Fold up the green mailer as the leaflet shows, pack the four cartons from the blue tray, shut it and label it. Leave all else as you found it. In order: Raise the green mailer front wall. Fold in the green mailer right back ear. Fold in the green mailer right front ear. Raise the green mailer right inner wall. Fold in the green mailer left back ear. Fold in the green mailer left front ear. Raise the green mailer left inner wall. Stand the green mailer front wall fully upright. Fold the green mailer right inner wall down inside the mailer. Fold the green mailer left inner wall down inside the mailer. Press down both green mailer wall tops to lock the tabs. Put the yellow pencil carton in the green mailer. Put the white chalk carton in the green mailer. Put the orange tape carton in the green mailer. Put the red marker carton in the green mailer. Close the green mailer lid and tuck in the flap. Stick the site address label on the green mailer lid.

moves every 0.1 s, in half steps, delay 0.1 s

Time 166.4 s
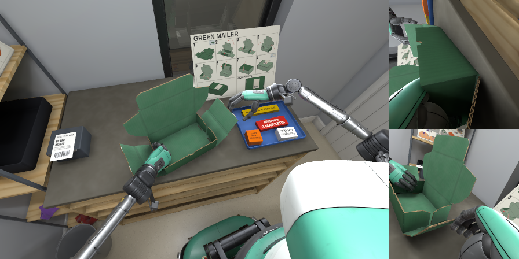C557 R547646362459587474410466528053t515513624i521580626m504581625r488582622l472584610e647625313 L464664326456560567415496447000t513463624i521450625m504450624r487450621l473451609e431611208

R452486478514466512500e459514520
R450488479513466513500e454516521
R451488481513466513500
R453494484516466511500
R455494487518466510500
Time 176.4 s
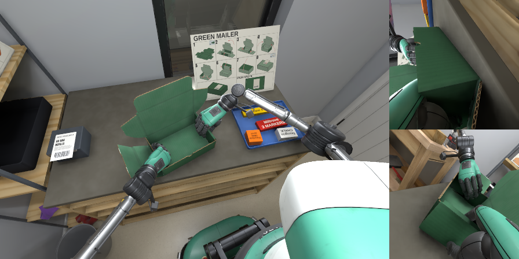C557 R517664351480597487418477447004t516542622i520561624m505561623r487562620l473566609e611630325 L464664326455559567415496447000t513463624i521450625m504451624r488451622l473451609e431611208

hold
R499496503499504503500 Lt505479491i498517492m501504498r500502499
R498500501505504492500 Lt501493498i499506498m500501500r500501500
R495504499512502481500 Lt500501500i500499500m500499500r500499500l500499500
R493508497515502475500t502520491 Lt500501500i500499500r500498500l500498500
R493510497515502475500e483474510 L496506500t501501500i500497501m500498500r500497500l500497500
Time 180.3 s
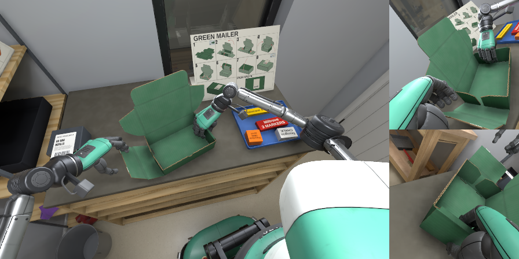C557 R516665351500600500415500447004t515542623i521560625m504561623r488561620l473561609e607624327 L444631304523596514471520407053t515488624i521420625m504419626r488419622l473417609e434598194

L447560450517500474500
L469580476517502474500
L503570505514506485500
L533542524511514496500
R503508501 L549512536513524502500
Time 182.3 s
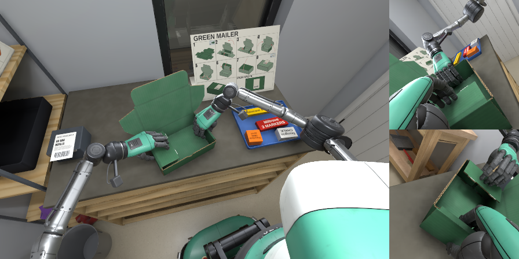C557 R516665351499600500415500447004t515541623i521560625m504560623r488561620l473561609e607624327 L469654323531593519421537451055t515489624i521419625m504418625r488419622l473417609e431609222

Lt500498500m500500501
hold
L500502500498500501500t500499500i500503500m500499500r500503500l500504500
L499508503495500510500i500505500m500499500r500505500l500506500
L499512503488500519500i500505500r500505500l500506500
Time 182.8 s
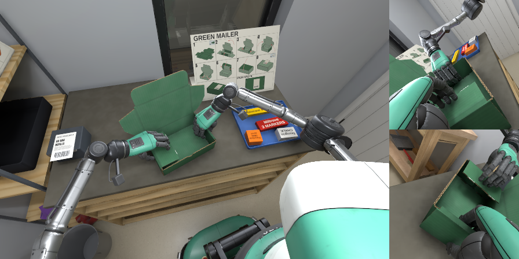C557 R516665351500600500415500447004t515541623i521560625m504560623r488561620l473561609e607624327 L469655323528594517419533451055t515488624i521420625m504417625r488421622l473421609e431609223

L499514503486500523500t500491500i500503500m500503500l500501500
L498516501487500524500t500492500
L498520501485498525500t500492500i500503500m500504500r500501500l500501500
L498520501485498525500i500505500m500503500r500503500l500503500e502484527
L498520501486500523500t500496499i500506499m500504499r500504500l500504500
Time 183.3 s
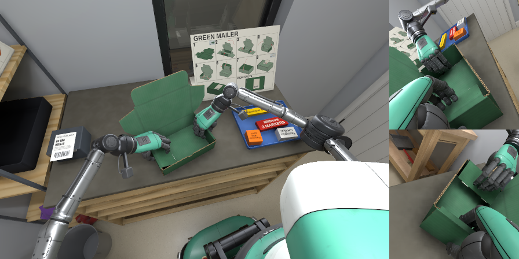C557 R516665351500600500415500447004t515541623i521560625m504560623r488561620l473561609e607624327 L468659322509599505416510448044t515481624i521423625m504421625r488425622l473423609e431607227

L498520501489500521500t500495499i500505499m500504499r500504500l500504500
L497520499490500518500i500504500r500503500
Rt502522491m500494498r500497498 L496518498492500514500t500496500m500502500l500502500
L496516498494500509500t500496500m500502500r500502500
L496512498496500505500t500496500i500502500r500502500l500502500
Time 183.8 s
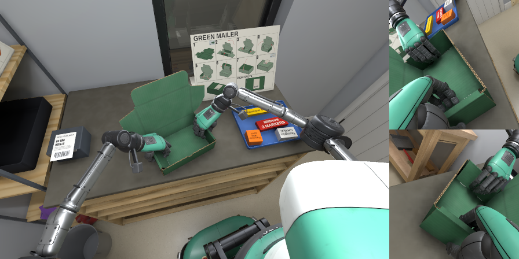C557 R516665351499600500415500447004t515541623i521560625m504560623r488560620l473561609e607625327 L467664322493600496415492448033t515476624i521429625m504426624r488430622l473428609e432605233

Lt500496500i500503500m500503501r500503500l500503500
Li500503500r500501500l500503500
L498502501t500496499i500504499m500503500r500502499l500503500
Lt500494498i500505499m500504499l500503500
Lt500493498i500505499
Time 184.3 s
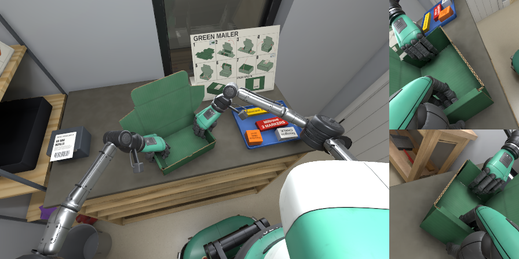C557 R516665351500600500415500447004t515542623i521560625m504560623r488561619l473561609e607625327 L466665321492599495415490448025t515472623i521432625m504430625r488433621l473432609e432605233

Lt500493499i500505500
L493498497502500499500t501492498i499505499
L486498492504500495500t501490498i499506499m500502500l500501500
L486498492507500489500t501490498i500508499m500503500l500502500
L491498496508500486500i500510497m500504499r500501500
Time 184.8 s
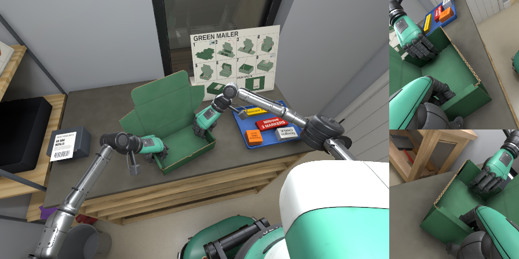C557 R516665351499600500415500447003t515542623i521560625m504561623r488561619l473561609e607625327 L465664320495600498415495448017t516465622i521432626m504432625r488433621l473434609e431605230

L493498497509500483500t500493498i500513496m500506498l500502500
L495498499509500483500t500492498i499514496m500507498r500502500l500502500
L495498499509500483500t501491498
Rt502522490i499482492m500494497r500498499 L495498499511500484500t501491497i499512497m500505499r500501500l500502500
L496498498511500484500t501489496i500511496m500504499r500501500l500502500
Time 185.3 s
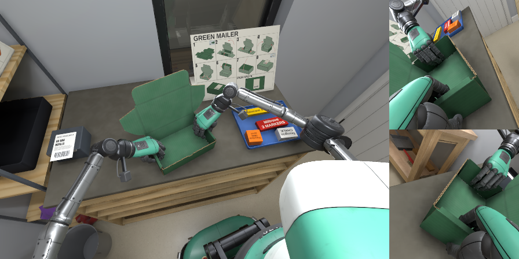C557 R516665351500600500415500447004t515542623i520560625m504560623r488561619l473561609e607625327 L464664320510599506415512448008t516461622i521439624m504437624r488435621l473437609e431608225

L496500498509500483500t501488496i500511497m500504499r500501500l500503500
L497502499509500483500i500511496m500504499r500502500l500501500
L498502501508500486500t501488495i499511496l500502500
L498502501505500492500t502485495i499512496m501504499r500502500
Lt502484494i499512496m501504499r500502500
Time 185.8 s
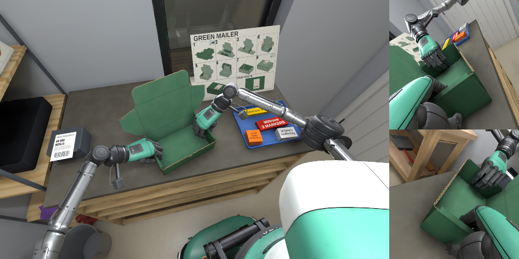C557 R516665351500600500416500447003t515542623i520560624m504560623r488561619l473561609e607625327 L464664320522597513417525450004t515460622i521441624m504440624r488437621l473437609e431610223

Lt502483493i499513495m500505498l501503499
Lt502481492i499515494m500506498r500502499
Lt502480492r500502499
Lt502479491i500516494
Lt502478490m500506497
L499498503t503477489i500517493m500507497
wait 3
R513504502501506497500 L512498516498506508500
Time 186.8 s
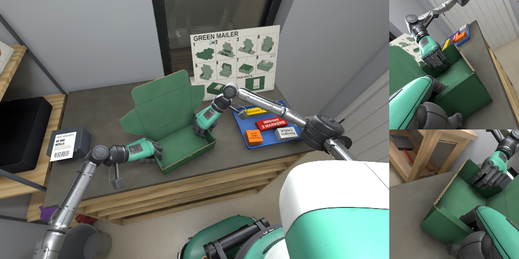C557 R516665351500600500416500447003t515542623i520560624m504560623r488561619l473561609e607625327 L464664320522597513417525450003t516460622i523442625m504441624r488439620l473437609e431610223

R524498502501512497500 L526496531493514519500e506490552
R538498501501518497500 L535496542488518523500e511486573
R548498499501522497500 L539496544488520526500
R552500497502524496500 L540498543488522526500
R550500498502524496500 L537500538489520525500
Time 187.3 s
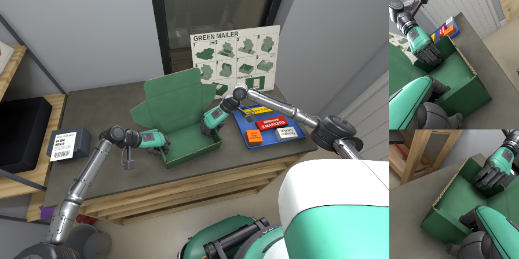C557 R527665351504600502408504462004t515541623i519559624m504560623r488560619l473561609e620624326 L471664330503600501407503463003t516461622i523442625m504442624r488440620l474440609e435607241

R532500499501514497500t503523489i501482492r500499500 L522500524494512518500t502475488r500501500l499500500
Rt503524489i501480492m501493498 L507500508t502473487i497518492m501508497
hold
Rt501524489i497483493m500493497
Rt499519492i496488496m500495498 Lt501480492i499514495m500506498r500501500
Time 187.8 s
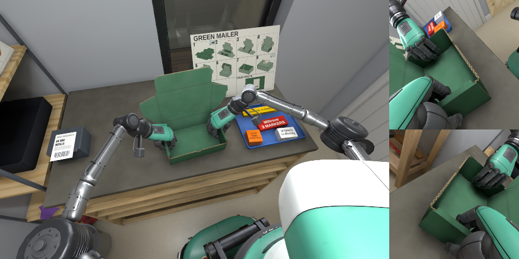C557 R531665351505600502406505468004t518541624i525559625m504560623r488560619l473561609e624624325 L473664332496600499405496468003t516460623i521442625m505441624r488440620l473440609e437606247

R503504501t499507498i498496499m500498499r499500500 L500502500t501493497i500505498m500502499
R503506501t500499500i501500500m501500500r500501500l500501500 L500506500t500501500i500499500m500499500r500499500
Rt500498500i501501500m500501500r500501500l500502500 Lr500498500l500498500
R503500501t500498500m500502500r501502500l500503500 L500496500t500501500i500498500m500498500r500497500l500497500
R501466502498502501500t500498500i501501500m500502500r500503500l500503500 L500464500501500497500t500502500i500498500m500498500r500497500l500497500
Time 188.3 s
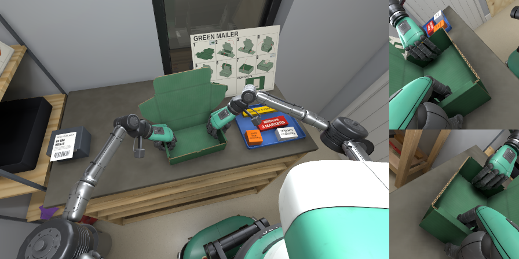C557 R531665351505600502406505467008t517539624i525562626m504562624r488562619l473563609e624624325 L473664332495600499406495468008t516463623i522440625m505439624r488438620l473438609e437607247

R498426501499502505500t500493500i501505499m500506500r500506501l500505500 L501432502501502495500t500507500i500495500m500494500r500494500l500494500
R496406498497502507500t499485500i500512499m500512500r500512502l499510500e502466511 L503414501501502495500t500513501i500488500m500488500r500489501l500489501e497470499
R499412498497500507500t498482501i498514500m500514501r500513502l499512500 L499420498501500495500t499516501i499487500m500486501r500488501l500487501e498470501
R513446506i497508500m500509501r500510501 L484452496m500492501r500491501
R526484512t499493500i497502500m500502501r500504500 L469488495t500507500r500497500
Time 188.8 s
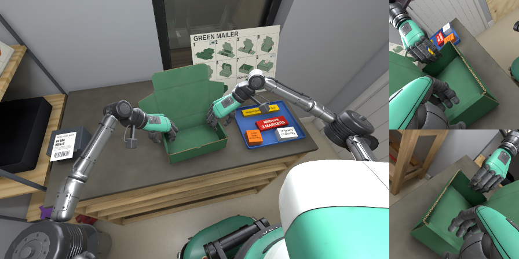C557 R531646351500600500405500468038t516522624i524575625m504576624r488575622l472576609e625618327 L473647333500600500405500468036t515477624i521426625m505425625r488426621l473424610e436601247

R523502512r500499500 L475502497t500503500
R513502506l500501500 L486500497
R507500503i499500500r500499500 L493500497l500499500
R505500501 L493502497
R505508501 L495508499
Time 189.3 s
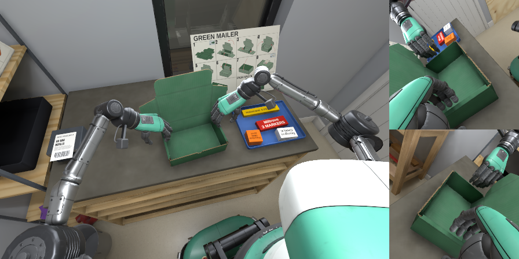C557 R535646353500600500405500468042t515518624i521576625m504576625r488576622l472578609e628618326 L468647332500600500405500468042t515482624i521425625m505425625r488424621l473422610e436601245

R505516501 L497516499
R503520501 L499520498
R500520500 L500518500m499499500
R500526500 L499524498
R503530501 L497530499
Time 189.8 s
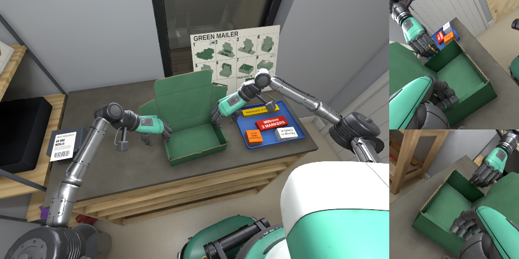C557 R535649353498600501405499468041t515518624i521575625m504574623r488576622l472578609e628619325 L468649331500600502405501468041t515482624i521425625m504426624r488424621l473422610e436603245

R504530502i500500501m500502503 L497530499m500497502
Li501499501m500496503
Rm500503504 Li501498501
Rm500503505 L494528501495502503500m500495504
Ri500501500m500504505 Lm500494504
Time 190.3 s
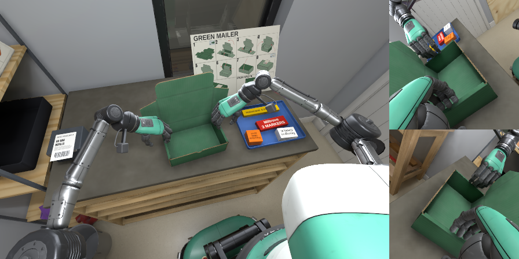C557 R535649353497600501405497468041t515518624i521575626m504574623r488576622l472578609e629620325 L468650331502600502405503468041t515482624i521425625m504427623r488424621l473422610e436603245

Rm500505505
Rm500506505 Li500498501m500493504
Lm500493505
R502528503m499506506 Li500498501m499492505
R502532503m499507505 L497532502i501498501
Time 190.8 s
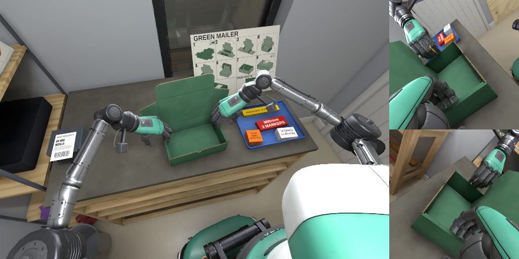C557 R535649353497600501405497468041t515518624i521576626m504573624r488576622l472578609e629620325 L468649331502600503405503469041t515482624i521425626m504426624r488424621l473422610e436603245

R500536504m499508505 L498536501
R500538504i500499500m500509505 L497538502m500491505
Rm500510505 Lm500490505
Rm500511506 Li500498500m500489505
Rm500512506
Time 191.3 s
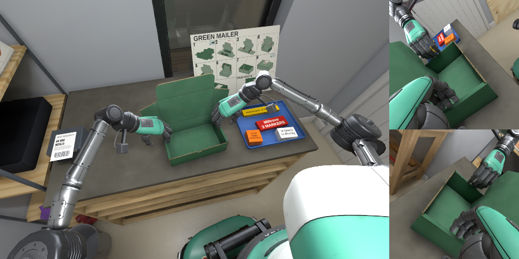C557 R535649353496600501405497468040t515518624i521576626m504572624r488576622l472578609e629620325 L468650331502600503405503469041t515482624i521424626m504427624r488424621l473422610e436604245

Rm500513506 Li500498499m500488505
Rm500514506 Lm500487505
Rm500515506
L497536502i500501500m499486506
R502536503m499516506 L497534502i500502500
R502526503 L497524502m499485506
R500514504 L497512502
R497502502498500492500m500516504 L499500503m500485505
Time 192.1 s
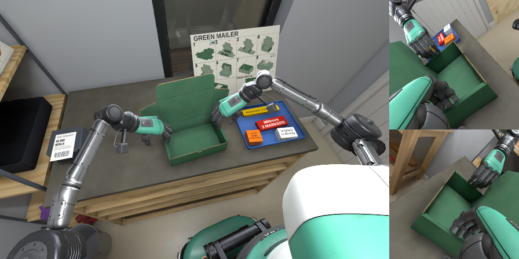C557 R536648353497600501405498468042t515518624i521575626m504575626r488576622l472578609e629619325 L468649331502600502405502468042t515482624i521424625m504426626r488424621l473422610e436603244

R491488501 L506488506m500485504e503484510
R479462496m500498499 L521468508m500488502e506478513
R473448490m500490497 L531452509m500498499e508478516
R479464489m500489497 L524466504m500508498e505486509
Rm500494497 L507488500m500511497
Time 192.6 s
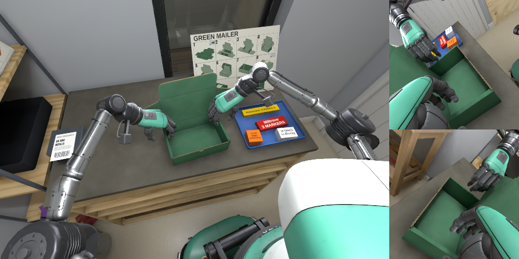C557 R531641352500600500405500468045t515518624i521575626m504580627r488576622l472578609e625617327 L472642333500600501405500469048t515482624i521424625m504413629r488424621l473422610e436600247

Rm500497499 Lm500509497
hold
hold
hold
L501502497
R502500499 L501504497
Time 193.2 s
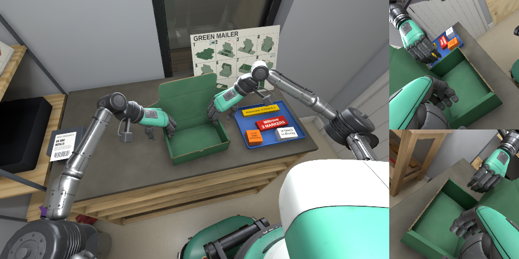C557 R531640352500600500405500468042t515518624i521575626m504576626r488576622l472578609e624616327 L472641333500600500405500469043t515482624i521424625m504424625r488424621l473422610e437599247

hold
hold
hold
R515512502 L494520490500498500500
R531522505 L487536482
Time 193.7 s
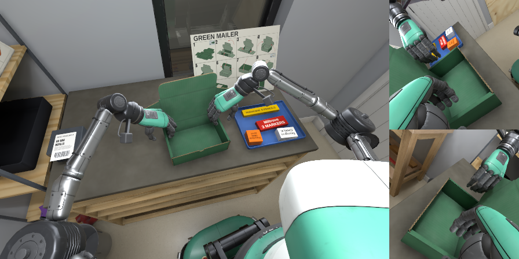C557 R531641352500600500405500468042t515518624i521575626m504576626r488576622l472578609e624616327 L472642333500600500405500469043t515482624i521424625m504424625r488424621l473422610e437599247

R537524503 L489528486500498500500
R535522504500498500500 L497510495
R524522504 L502510499
R508520502 L502518499
R500518500 L500524500
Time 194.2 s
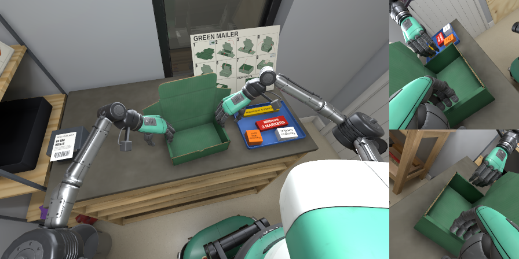C557 R539647353500600500405500468042t515518624i521575626m504576626r488576622l472578609e631618325 L471648330500600500405500467043t515482624i521424625m504424625r488424621l473422610e435601244

R499516498 L498522501
R499516498 L499524498
R500522500i500501500 L497530499
L496530500i499500500
Lm500498503
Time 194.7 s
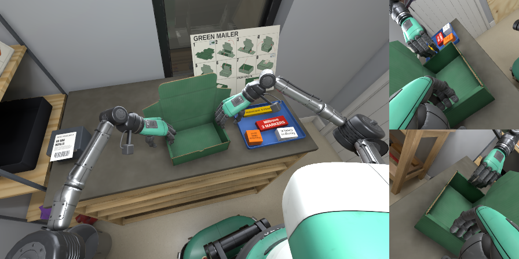C557 R539648353498600500405498468042t515518624i520575625m504575625r488576622l472578609e631620324 L472651330501600502405502468042t515482624i521424625m504426622r488424621l473422610e435603244

hold
Ri501502500 Lm500497504
Rm501501500 Lm500497504
Ri501502501m501502501 Lm500496505
Ri501502501
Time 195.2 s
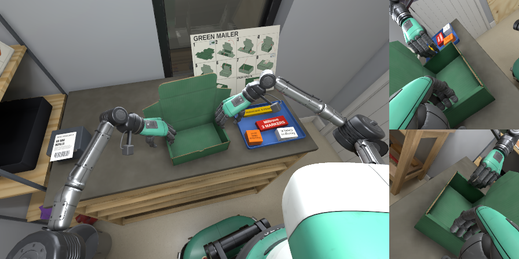C557 R539649353497600500405498468042t515518624i521575624m504575625r488576622l472578609e631620324 L472651331502600503405502468041t515482624i521424625m504427622r488424621l473422610e435604243

Li501501501m500495506
Ri501502501m500501501 L493524500m500494506
R498506501 L495516499m500493506
R494490501 L495506499i500500499m500492506
R479468496e482480513 L498494501
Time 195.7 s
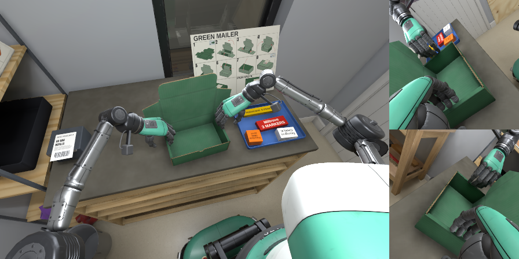C557 R539648352499600500405499468043t515518624i522576626m504576625r488576622l472578609e631620324 L471650330501600502406502467041t515482624i521424626m504426625r488424621l473422610e435603243

R467448492i499500500 L507482503m500492503e502484508
R476460491i499499500m500499500 L520460506m500498499e506476513
L527450507m500503497
L522466505m500505496
hold
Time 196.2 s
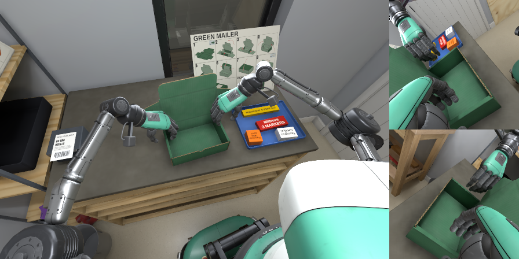C557 R534640351500600500405500468043t515518624i521576626m504576626r488576622l472578609e627616327 L475642332500600501405500468044t515482624i521424625m504421627r488424621l473422610e436600245

Lm500502499
hold
hold
hold
Rt500499500i500501500m500499499
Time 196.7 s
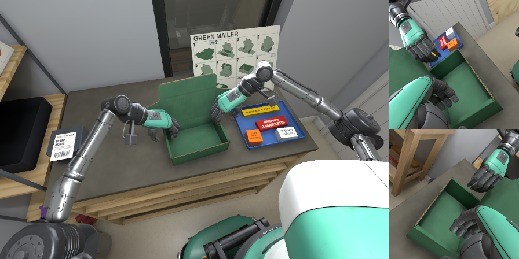C557 R534641351500600500405500468043t515518624i521576626m504576626r488576622l472578609e627616327 L475642332500600500405500467042t515482624i521424625m504424625r488424621l473422610e436599246

Rt500493501i499508501m500490495r500494498l500499500
Rt500482502i497519501m500477480r501478487l502485497
Rt500475499i495525498m501471462r502467467l505468484
Rt500478497i495519496m502481457r502473454l506464463
Ri497510497m501492475r501489463l504479457
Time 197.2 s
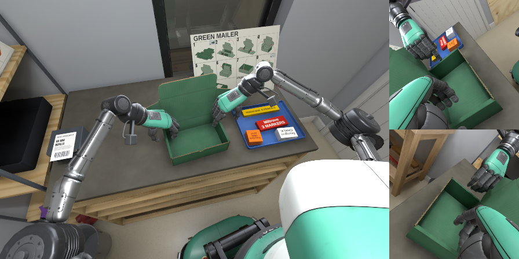C557 R534641351500600500405500468061t515497625i517599626m505546594r489546596l476551598e627616327 L475642332500600500405500467042t515482624i521424625m504424625r488424621l473422610e436599246

Rm501499489r501498480
Rm500500496
Rr500500498l500501497
Rr500500499
R504500500500504500500t500508502i500491502l500500499 L495496496501498497500
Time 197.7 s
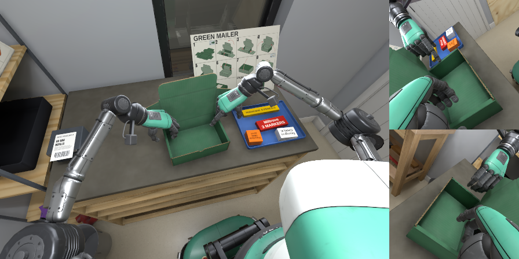C557 R534641351500600500405500468072t515488623i515606624m506544574r490540567l478539560e627616327 L475642332500600500405500467042t515482624i521424625m504424625r488424621l473422610e436599246

R519500507500518500500t500514502i500485502 L472488484506490487500
R534500514500530500500t500516501i500484501 L450478474512482477500
R542498515500536500500t500511500i500488500 L438474467513478471500
R543498516500538500500t500509500i500489500 L437474466513478471500
R544500518500538500500t500511500i500488500 L438476467513478471500
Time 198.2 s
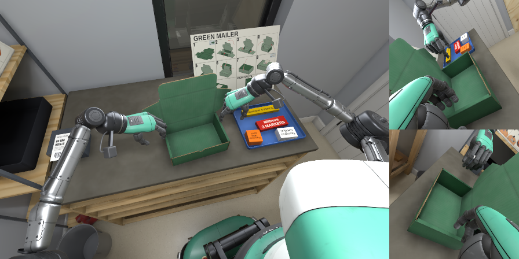C557 R541641354500600500401500490044t515505625i515586625m506544574r490540566l478539560e635615324 L465637327516598509412519456042t515482624i521424625m504424625r488424621l473422610e432601234

R544500518500538500500t500512500i500489500 L446478472512480474500
R541500517500538500500t500510500i500495500 L467488485
R541500517500536500500t500501499i500496499 L490496495502498496500
R544502518500536500500t501512498i502484497m500500498r500501498l501501498
R544500518499538498500t500502500i500499500m500500501r500501500l501500500
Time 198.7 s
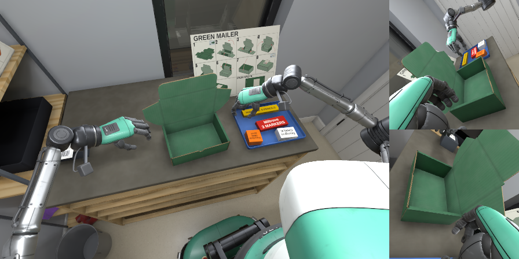C557 R554641360500600500404500528022t515520624i516570624m506543573r490540566l479539559e649612316 L456633322529594519421535449042t515482624i521424625m504424625r488424621l473422610e430603222

R543498516499538498500t500509499i500493499m500500499r500500499l500500499
R541498517500538500500t500497500i499507501m500500501r500500501l500500501
R541500517500536500500
R542502519500536500500t500495501
R542504519500538500500
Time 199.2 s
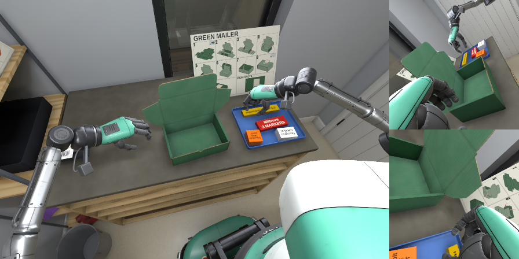C557 R565641364500600500420500559022t515521624i515572625m506543574r490540566l479539560e657609310 L456633322529594519421534449042t515482624i521424625m504424625r488424621l473422610e430603222

R540504520500538500500
R540506523500536500500
R539510526499536498500
R536516529499538498500
R537520534502538499500
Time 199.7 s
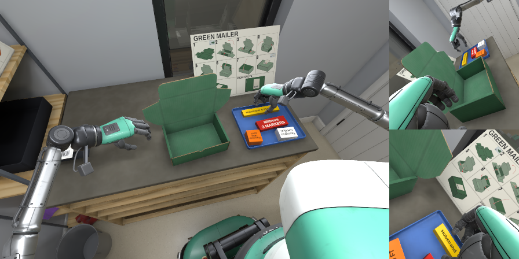C557 R575643370500600499442501581023t515520625i515573625m506543574r490541566l479539560e660608307 L457633322529594519421534449042t515482624i521424625m504424625r488424621l473422610e430603222

R535526539502538499500
R533530543500538500500
R531534544500536500500
R529532541501534497500e490504511
R517518525502520499500e494500509 Le501492497
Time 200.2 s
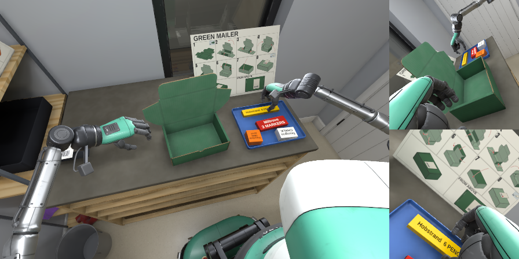C557 R584651381500600499474501596023t515520625i515573625m506543574r490541566l479539560e660610307 L457633322529594519421534449042t515482624i521424625m504424625r488424621l473422610e430603222

hold
R502498499500500500500
hold
hold
hold
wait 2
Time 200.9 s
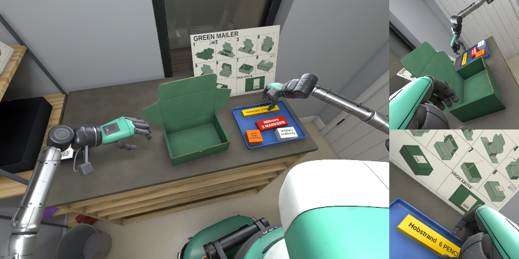C557 R585652383500600500479500598023t515520625i515573625m506543574r490541566l479539560e659610308 L456633322529594519421534449042t515482624i521424625m504424625r488424621l473422610e430602222

R497498499
hold
hold
R500504500
R494526501
R489548504500498500500
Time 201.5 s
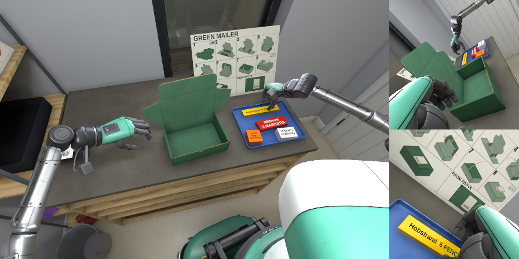C557 R585653383500600500479500598023t515520625i515573625m506543574r490541566l479539560e658610308 L457633322529594519421534449042t515482624i521424625m504424625r488424621l473422610e430602222

R490548503
R497538502
R500532500
R499528498
R499516498
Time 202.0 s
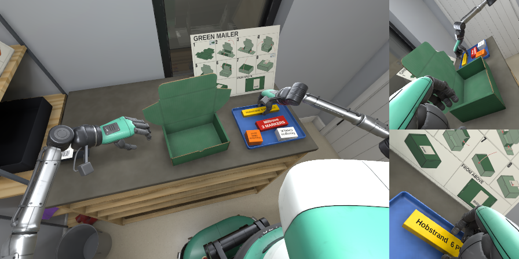C557 R583663384500600500478500598023t515520625i515573625m506543574r490541566l479539560e657613309 L457633322529594519421534449042t515482624i521424625m504424625r488424621l473422610e430602222

hold
hold
hold
Rt500506500i500495500
Ri500490500
Rt500506500i500493500
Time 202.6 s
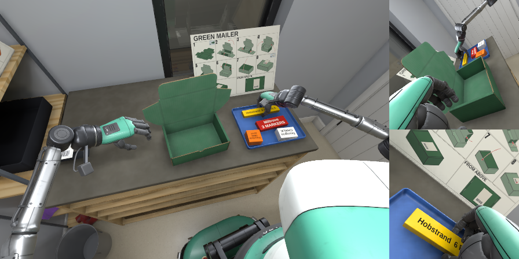C557 R583665384500600500478500598018t515523625i515570626m506543574r490541566l479539560e657614309 L457633322529594519421534449042t515482624i521424625m504424625r488424621l473422610e430602222

Rt500502500i500499500
Rt500507498i500496498m500500499r500500499l500500499
Rt501512497i501491497m500500497r500500497l500500497
R500492500t501512497i502489497l501500497
R500476500m500500497r500500497
R497456499i501489498m500500497r500500497l501501498
R492438495m500500497l500500498
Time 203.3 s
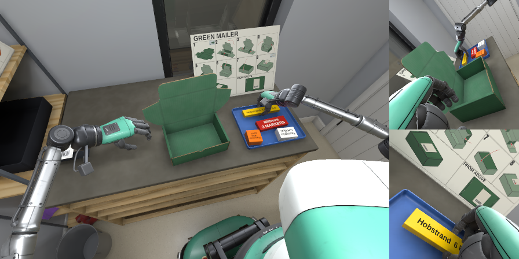C557 R583663384500600500478500598016t515525624i516569625m506543571r490540563l479539557e657613309 L457633322529594519421534449042t515482624i521424625m504424625r488424621l473422610e430602222

R477428481m500500497r500500497l500500498
R454430462500498500500m500500497r500500497l500500498
R432442450500496500500
R421454447499496498500m500500497r500501497l500501498e461502533
R414470447499496498500e451504539
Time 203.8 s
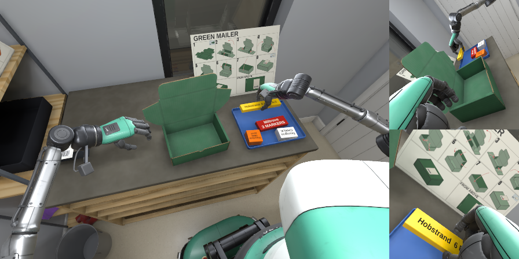C557 R574646377500600500477500597016t515525624i515569625m506543566r491540559l479540554e654612312 L457633322529594519421534449042t515482624i521424625m504424625r488424621l473422610e430602222

R410484447500496500500e444508539
R410492447m500501499r499501499l500501499
R407492446500496500500
R407494446
R408492448500496500500t500511498m500501499r500501499l500500499
